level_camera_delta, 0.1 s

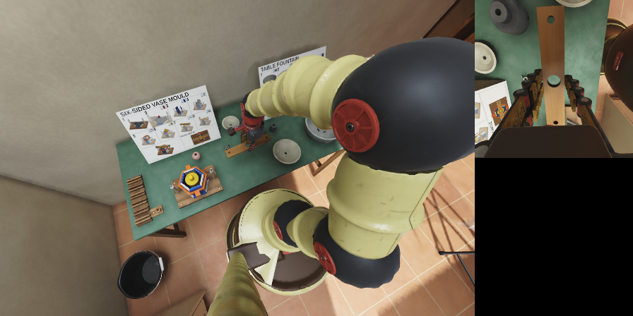R 50 706 394, -1 100 7, 42 7 -91, 37. Camera 904, 0 91 42, 100 0 0

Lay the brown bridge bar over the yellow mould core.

R450500464499500501487
